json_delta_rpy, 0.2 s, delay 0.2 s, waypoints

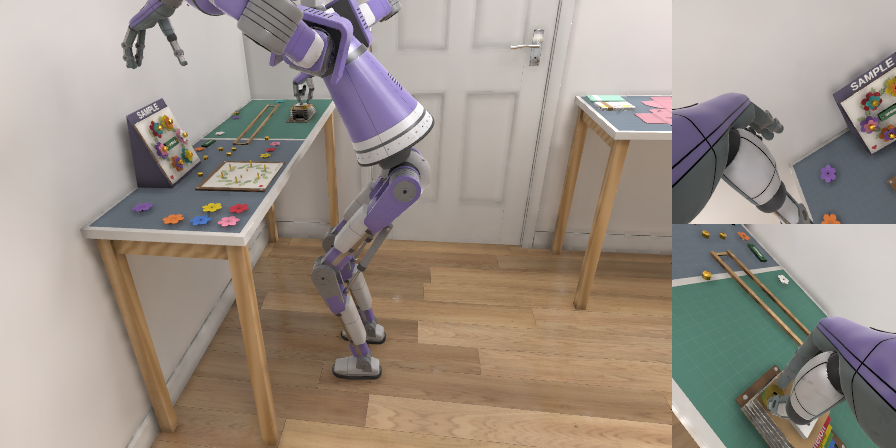R 269 -488 882, -1 0 -100, 94 35 -1, 4, tips 16 34 124, 15 61 126, 6 44 74, -10 40 66. L 399 326 1179, 0 0 -100, -100 0 0, 96, tips 15 12 123, 21 -106 124, 4 -106 125, -13 -107 122. Base. Camera -210 1368 1346, 17 -86 -48, -98 -17 -5

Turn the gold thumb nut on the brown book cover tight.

{"right": {"position": {"x": 0.7, "y": -0.2, "z": 0.9}, "rotation": {"roll": 0.3, "pitch": -0.4, "yaw": 47.8}, "grip": 0.03, "thumb": {"thumb_x": -1.0, "thumb_y": -0.5, "thumb_z": 0.9}, "index": {"index_x": -0.4, "index_y": -0.3, "index_z": -0.6}, "middle": {"middle_x": -0.2, "middle_y": -0.2, "middle_z": -0.3}, "ring": {"ring_x": 0.3, "ring_y": 0.2, "ring_z": -0.4}}, "left": {"position": {"x": -0.9, "y": -0.8, "z": -0.5}, "rotation": {"roll": 0.0, "pitch": -0.1, "yaw": 0.0}}, "base": {"forward": -0.1, "left": 0.0, "turn_left": 0.0}}
